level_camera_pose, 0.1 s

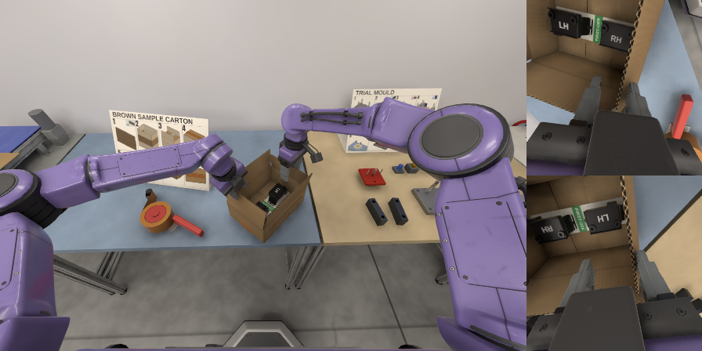R 95 511 468, 0 100 0, 66 0 75, 58. L -79 513 387, 19 96 21, -64 28 -72, 35. Base. Head 0 49. Camera 693, 0 75 66, 100 0 0
R524628367500600500566500575058 L480628347519596521436528428035 B500500500 E500500

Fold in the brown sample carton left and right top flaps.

R518629361494600492566510575080 L483630350529590533440544433035
